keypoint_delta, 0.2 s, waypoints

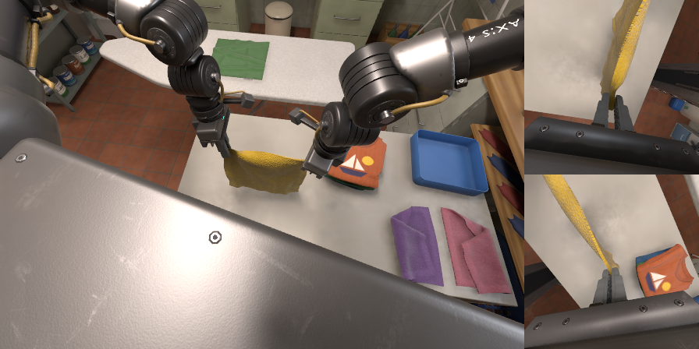R 119 496 274, -10 98 19, 45 -13 88, 4. L -94 501 314, 15 97 -17, -7 -16 -98, 11. Base. Camera 1529, 0 90 44, 100 0 0

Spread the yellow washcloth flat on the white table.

R495498476496502487500503495 L496501481497496489496498479 B500500500
